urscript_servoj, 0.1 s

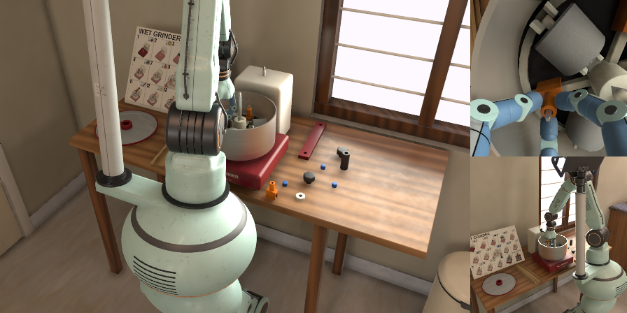R joints -19 12 133 2 28 126, 303 121 172, -3 5 -100, -32 -95 -4, 17, tips 0 -16 146, 14 8 146, -15 9 146. Torso joints 278. Base. Camera -789 -484 979, 71 36 -61, 44 -90 -2
servoj([-0.3229, 0.2129, 2.3276, 0.0292, 0.4849, 2.1910])
rq_move(225)
set_thumb([0.000, -0.016, 0.146])
set_index([0.014, 0.008, 0.146])
set_middle([-0.015, 0.009, 0.146])
set_torso([0.278])
set_base([0.000, 0.000, 0.0000])

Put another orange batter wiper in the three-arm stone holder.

servoj([-0.3236, 0.2135, 2.3272, 0.0278, 0.4852, 2.1930])
set_thumb([0.000, -0.017, 0.146])
set_middle([-0.014, 0.009, 0.146])
set_base([0.000, 0.000, 0.0001])
